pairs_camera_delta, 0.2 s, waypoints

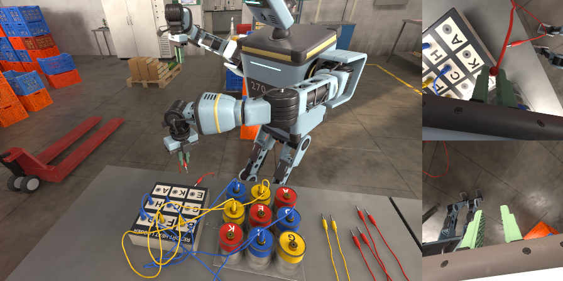R -157 -414 1058, 5 82 57, -57 -45 69, 26. L -104 76 785, 1 77 64, 84 -35 41, 12. Base. Camera 710, -4 -81 -58

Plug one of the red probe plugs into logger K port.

R: position x=+0 y=+0 z=+0 | L: position x=-9 y=+2 z=-6 rotation rx=+4.2 ry=-13.7 rz=-4.7 grip=-12 | base forward=+0 left=+0 turn_left=+0.0
